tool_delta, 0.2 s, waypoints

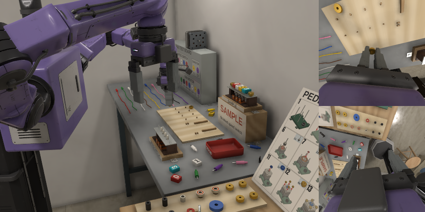R -21 232 723, 1 100 0, -77 0 -64, 94. L 16 463 1290, 1 100 0, -16 0 -99, 18. Base. Camera 545, -2 35 94, 100 6 0

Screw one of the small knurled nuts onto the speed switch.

R500500500 L497542475500500478492 B500500500
